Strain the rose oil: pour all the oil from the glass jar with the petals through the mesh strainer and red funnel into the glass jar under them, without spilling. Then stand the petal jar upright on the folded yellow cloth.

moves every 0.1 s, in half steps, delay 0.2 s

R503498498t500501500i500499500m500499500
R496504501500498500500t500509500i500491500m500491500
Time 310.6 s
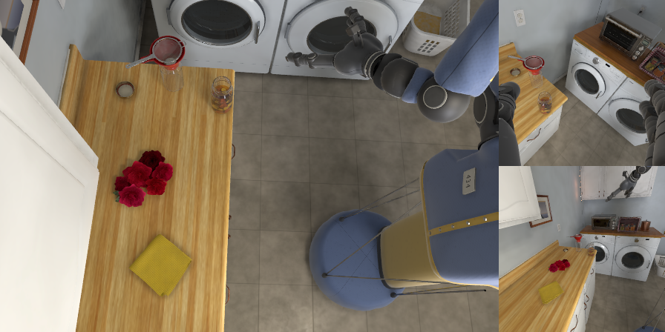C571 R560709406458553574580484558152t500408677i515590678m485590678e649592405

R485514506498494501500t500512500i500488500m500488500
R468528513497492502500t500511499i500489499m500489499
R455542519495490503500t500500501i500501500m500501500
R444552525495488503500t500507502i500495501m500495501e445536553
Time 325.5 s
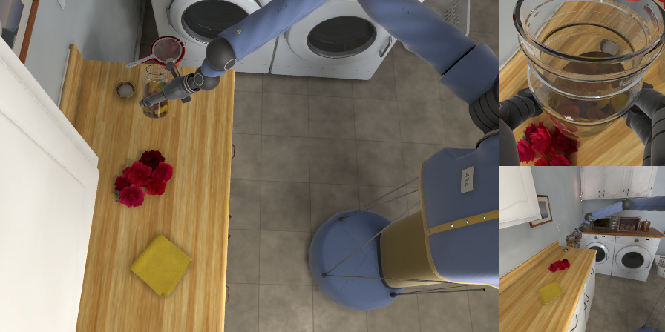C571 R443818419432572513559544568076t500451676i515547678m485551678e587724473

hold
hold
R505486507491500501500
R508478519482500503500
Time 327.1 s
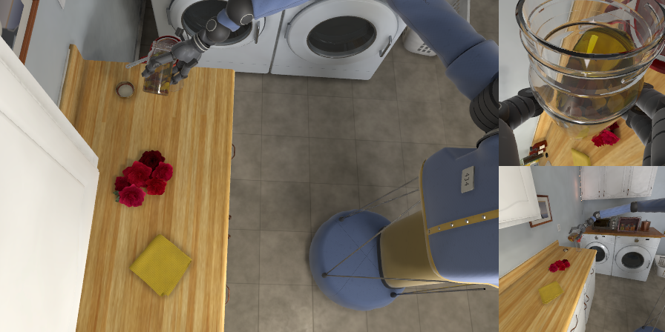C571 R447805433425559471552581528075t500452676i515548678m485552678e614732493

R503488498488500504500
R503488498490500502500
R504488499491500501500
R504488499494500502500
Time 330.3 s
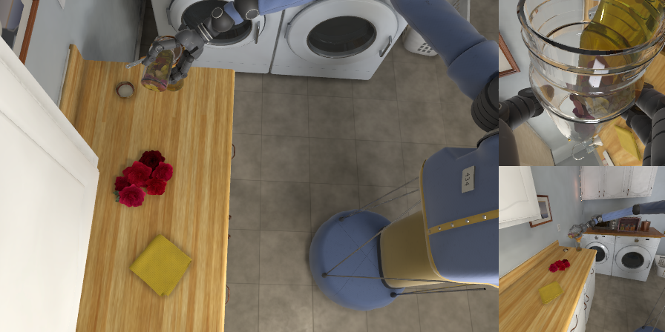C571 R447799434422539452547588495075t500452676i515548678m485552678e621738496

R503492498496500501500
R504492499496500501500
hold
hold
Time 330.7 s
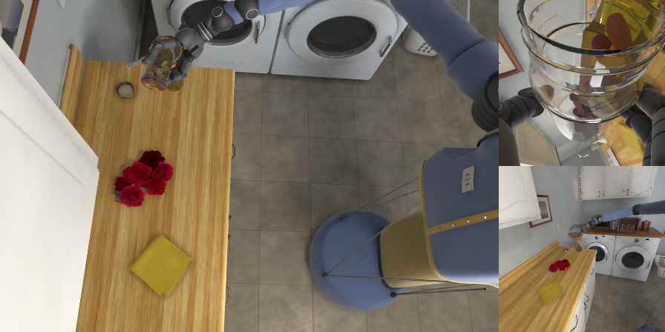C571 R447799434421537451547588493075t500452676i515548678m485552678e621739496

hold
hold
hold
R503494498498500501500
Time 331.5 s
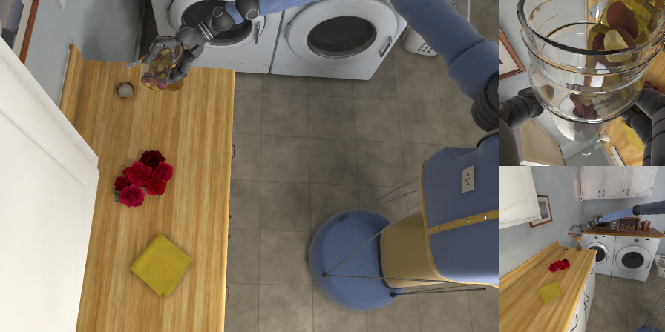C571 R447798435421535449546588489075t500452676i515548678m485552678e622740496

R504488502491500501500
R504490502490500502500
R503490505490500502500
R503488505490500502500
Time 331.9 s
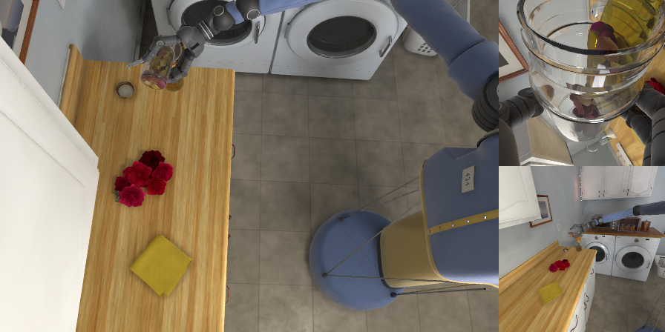C571 R447797435421532448545588485075t500452676i515548678m485552678e622741496

R503486505487500502500
R505484504485500503500
R505482507485500503500
R504482509485500503500
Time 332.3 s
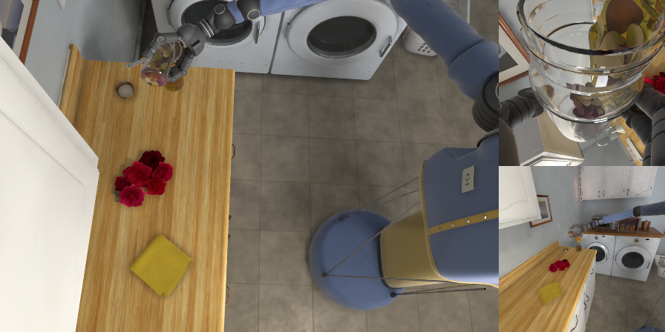C571 R447796437420525445544586476075t500452676i515548678m485552678e624744496

R506482508482500503500
R504482509482500503500
R505484511482500503500
R505482511483500504500
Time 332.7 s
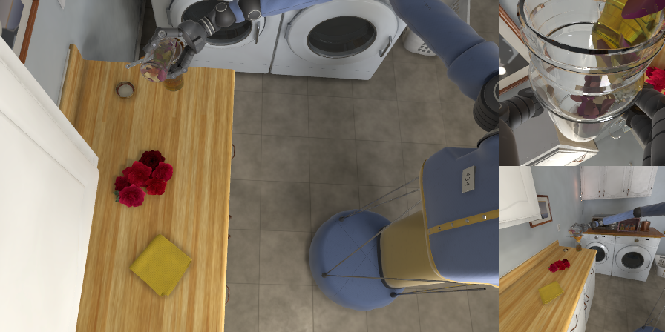C571 R447792439420516442542584465075t500452676i515548678m485552678e625747496

R507486510483500504500
R505484511483500504500
R504486509485500503500
R503486508487500502500e491516494
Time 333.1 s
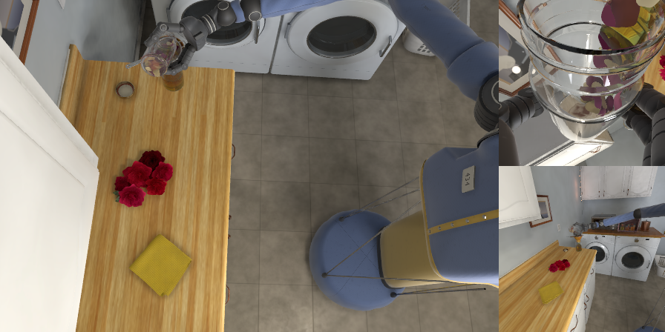C571 R448790442420508441540580456075t500452676i515548678m485552678e626750496

R505488507490500502500e491516494
R505490507492500503500e494516495
R505492504492500503500e493514493
R504490502494500502500
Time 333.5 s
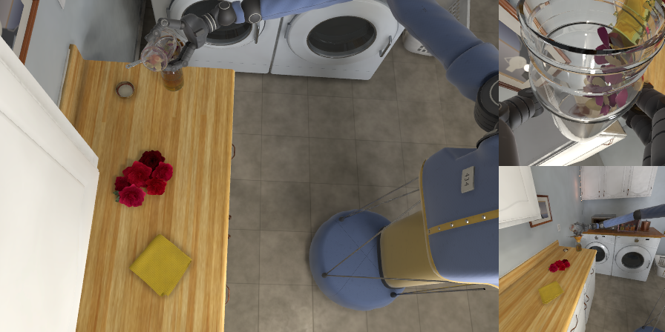C571 R448788444420500441539575447075t500452676i515548678m485552678e627753496

R503492500496500501500
hold
R503494498498500501500
hold
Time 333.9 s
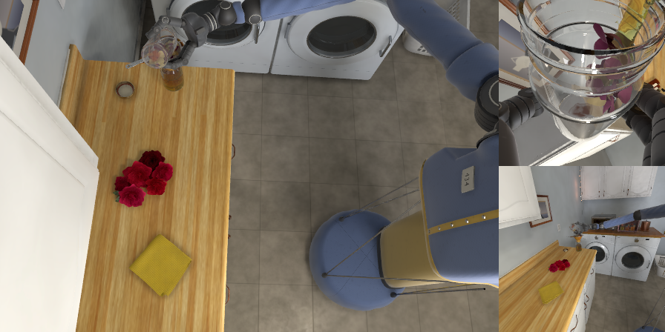C571 R448787445420497441538573444075t500452676i515548678m485552678e627754496

hold
hold
hold
hold
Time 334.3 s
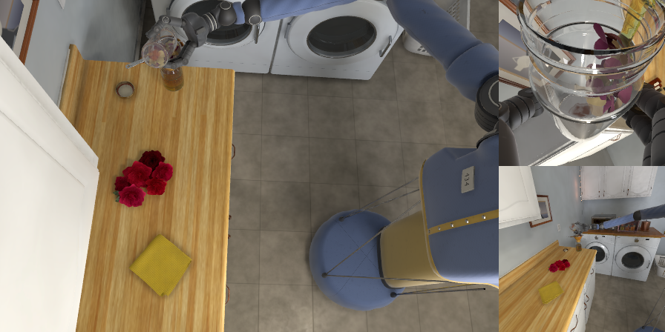C571 R448787445420496441538573443075t500452676i515548678m485552678e627755496

R502496496502500499500
R501498492506500498500
R500500486513500498500
R500504478520500498500
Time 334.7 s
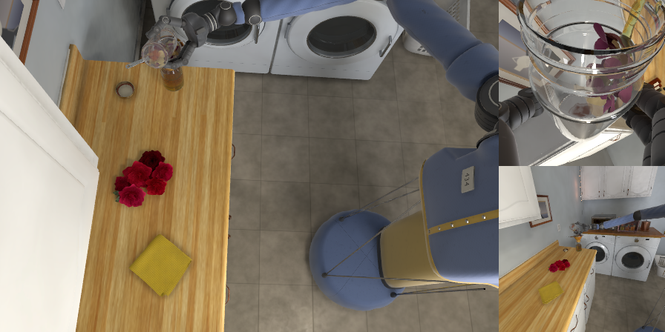C571 R448787445420496441538573444075t500452676i515548678m485552678e627754496

R498508477527500496500
R499516474533500494500
R498518470537500494500
R498520470539500492500
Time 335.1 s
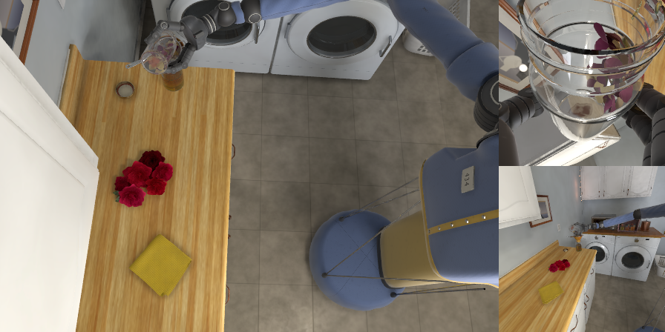C571 R448790442420506441540580454075t500452676i515548678m485552678e626750496

R499520474539500492500
R500518478539502492500
R501512480539502492500
R499508481537500494500
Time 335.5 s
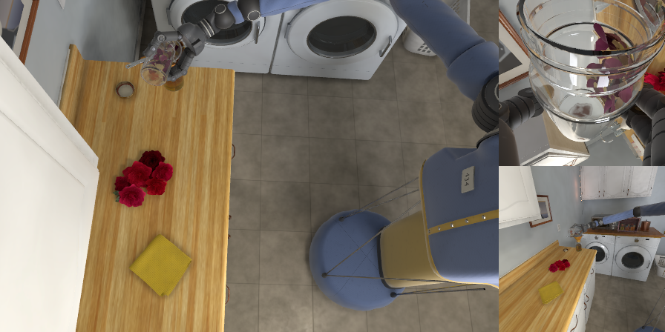C571 R447796436420526445544587477075t500452676i515548678m485552678e623743496

R500508486533500494500
R502506489527500496500
R503506493521500495500
R502500496512500496500
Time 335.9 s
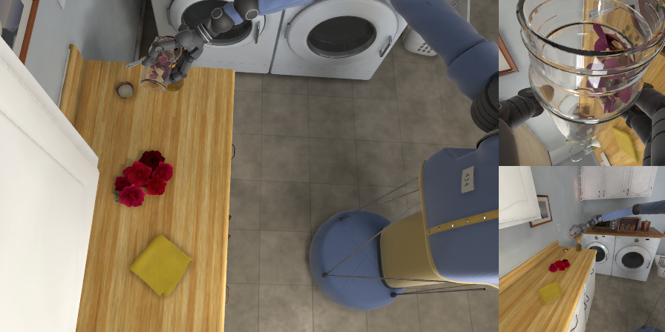C571 R446800434422542455547588501075t500452676i515548678m485552678e620738495

hold
hold
hold
hold
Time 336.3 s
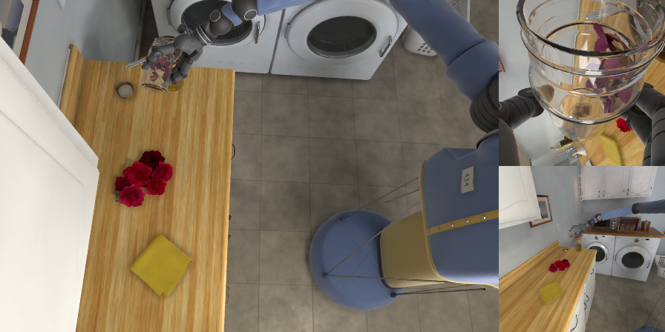C571 R446802433423548459549587509075t500452676i515548678m485552678e618736495

hold
hold
hold
hold
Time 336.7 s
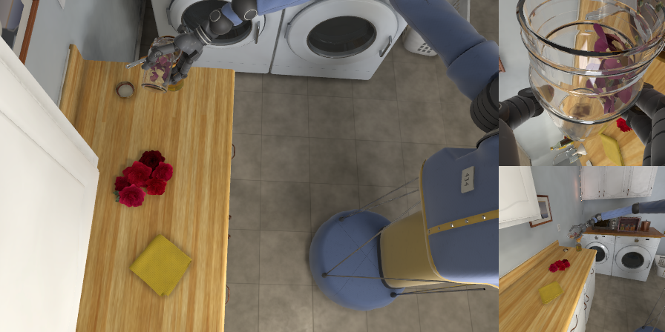C571 R446802433423548459549587509075t500452676i515548678m485552678e618735495

R503494498
hold
hold
R504498495509500499500
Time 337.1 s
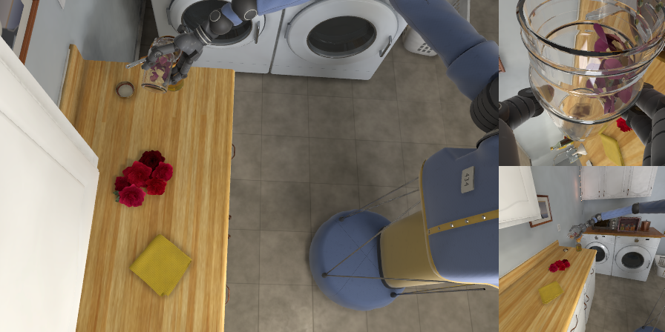C571 R446802433423548459549587509075t500452676i515548678m485552678e618735495

R503504493518500497500
R503508493525500497500
R503508493531500495500e471478486
R501500484534500493500e462472480
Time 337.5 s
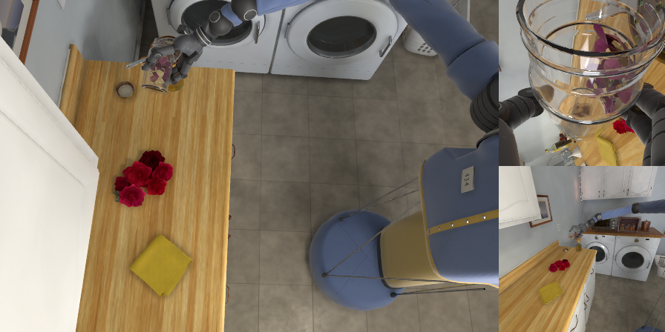C571 R446802433423551462550585514075t500452676i515548678m485552678e617734494

R500496473537500494500e460472477
R500490461538498495500e454474473
R501488453537494494500e449472470
R501486446537492494500e443470464
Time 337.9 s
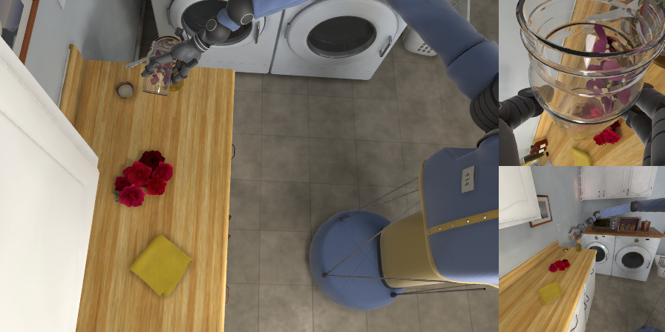C571 R446804430426563477553576537075t500452676i515548678m485552678e609727490

R502486440538490495500
R505490433537488496500
R504490429535486498500
R507494422535484498500
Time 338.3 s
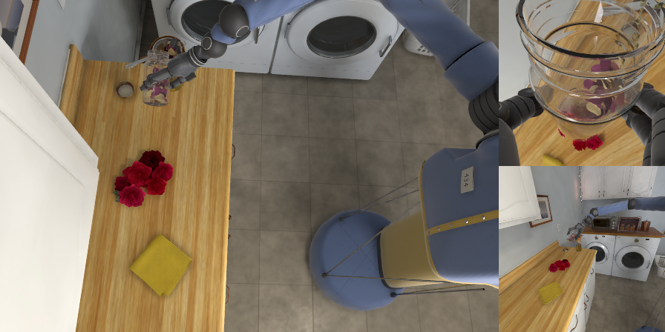C571 R446803419429570490552561560075t500452676i515548678m485552678e598721482

R508496417534482500500
R508496411533480501500e446480450
R511498407531478503500e447478449
R509500401529476504500
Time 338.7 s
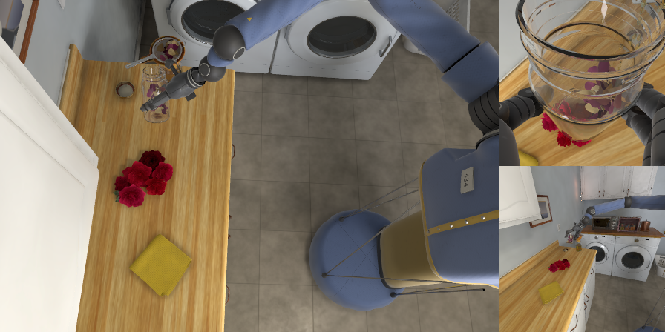C571 R446802405430571498544545577075t500452676i515548678m485552678e590718475

R511504397529476504500
R510504393528476505500
R511508390523476506500
R511510387522474507500e454498442
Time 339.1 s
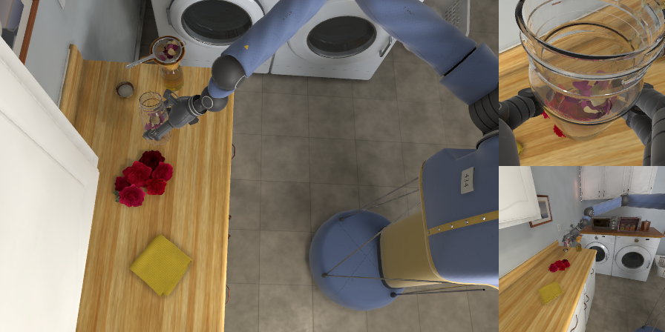C571 R448804382428569502526524593075t500452676i515548678m485552678e576713461

R511512387520474508500e456498441
R511514390517476507500e460506443
R511516390515476507500e464510445
R512520392513476508500e463510443
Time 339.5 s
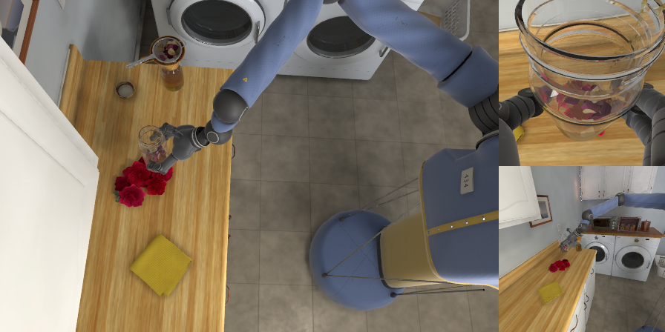C571 R449807359424565499507510599075t500452676i515548678m485552678e566712448

R512520392510478508500
R510522393505480504500
R510526395502480503500
R510530395501480502500
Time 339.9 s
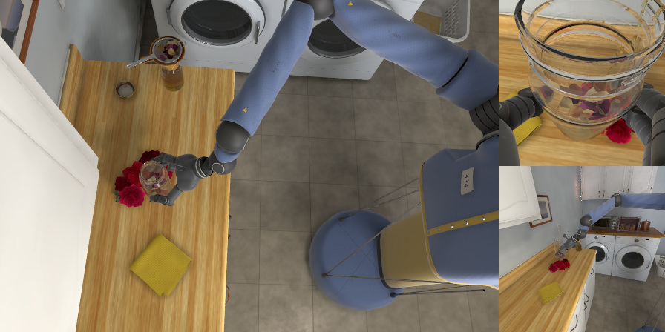C571 R450811338422562493492501600075t500452676i515548678m485552678e560713438

R513534396498482501500
R509536398498484501500
R509542401500486500500
R509548401500488500500
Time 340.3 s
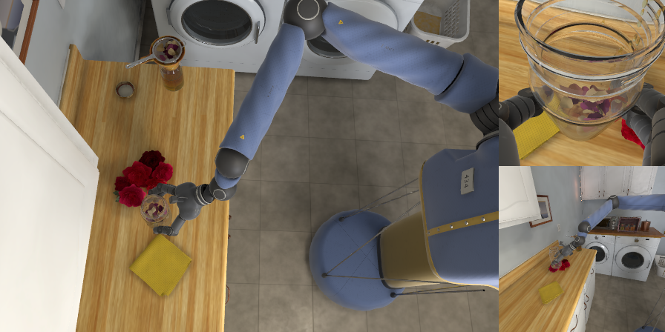C571 R452819316423562483478500598075t500452676i515548678m485552678e554718426

R508554407498490501500
R507556419
R507556434500496500500
R506552449500498500500
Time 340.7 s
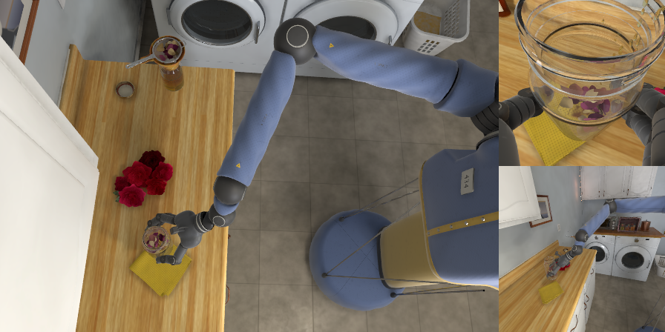C571 R453832292425562476469500595075t500452676i515548678m485552678e548728408

R505546462
R506536474
R505522482
R504510492
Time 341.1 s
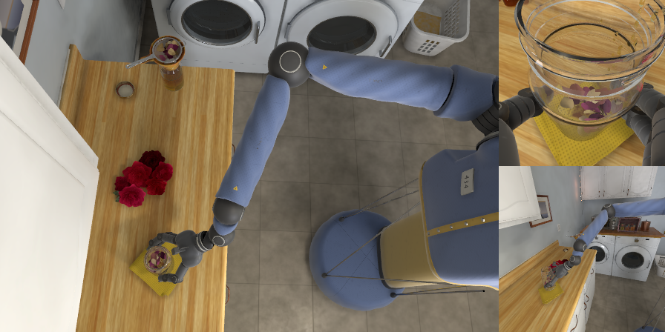C571 R453842283425562475468500595075t500452676i515548678m485552678e546735400

hold
hold
hold
hold
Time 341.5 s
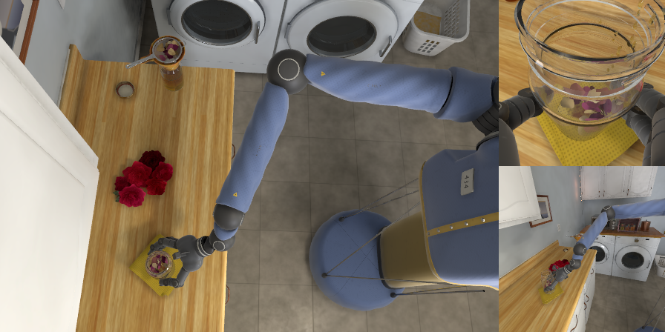C571 R453846281425562475468500595075t500452676i515548678m485552678e546737398

hold
hold
R503496500
hold
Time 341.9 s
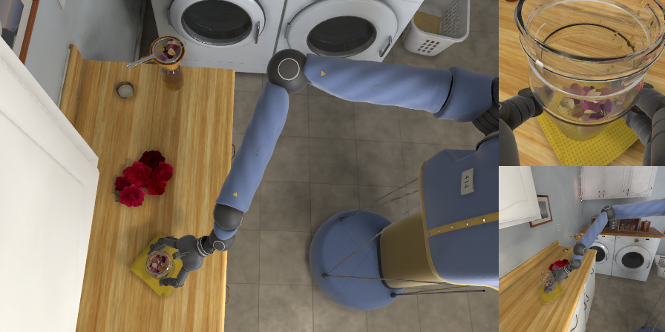C571 R453846281425562475468500595075t500452676i515548678m485552678e546737398

hold
hold
hold
hold
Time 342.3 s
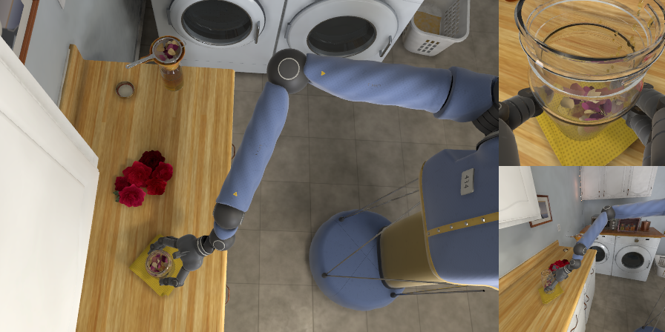C571 R453846281425562475468500595075t500452676i515548678m485552678e546737398

hold
hold
hold
hold
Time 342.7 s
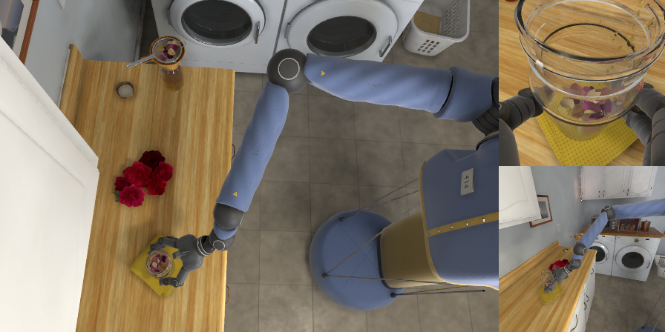C571 R453846281425562475468500595075t500452676i515548678m485552678e546737398

hold
hold
hold
hold
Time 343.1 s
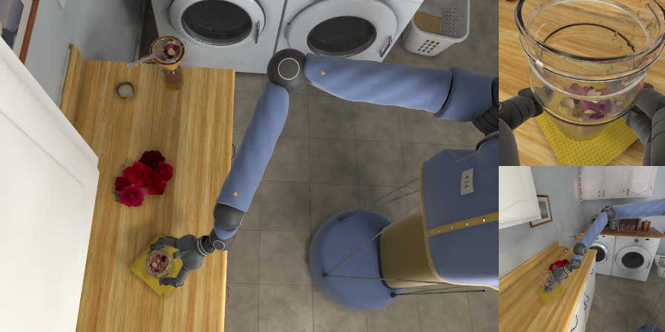C571 R453846281425562475468500595075t500452676i515548678m485552678e546737398

hold
R502498499
R502502499
R503506498
